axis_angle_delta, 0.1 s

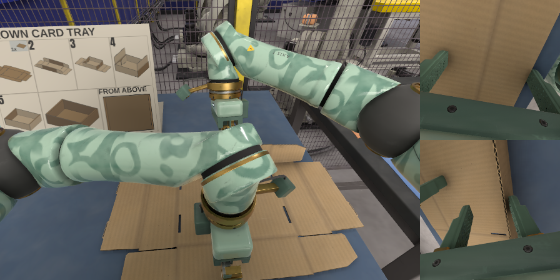R 591 -57 68, -33 -3 -94, 94 5 -33, 51. L 416 -35 14, 2 0 -100, -100 -4 -3, 110. Base. Head -3 40. Camera 258 -4 383, 77 -4 -64, -5 -100 0

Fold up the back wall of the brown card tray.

right position: -1.3 0.0 -0.2; rotation: 0.05 1.00 0.03 1.8; gripper: 5.0
left position: 0.3 0.0 -0.1; rotation: -0.04 -0.97 0.25 0.9; gripper: 11.0
base: 0.0 0.0 0.0
